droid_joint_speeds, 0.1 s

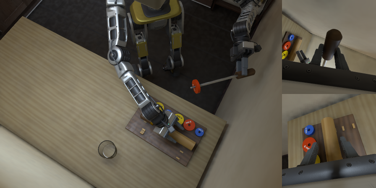R joints 67 15 -54 39 -102 54 -32, 700 -113 73, 46 49 -74, 67 -74 -7, 59. L joints 31 49 -28 121 -157 41 -47, 560 192 262, 93 -34 -14, 17 7 98, 30. Torso joints 428. Base. Camera 859 -290 1139, -35 6 -94, 26 97 -4

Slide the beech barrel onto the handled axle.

[-0.12, -0.08, 0.00, -0.16, 0.03, -0.16, -0.16, 0.46, -0.01, 0.01, 0.01, 0.00, 0.00, -0.01, 0.00, 1.00, 0.000, 0.000, 0.000, 0.00]
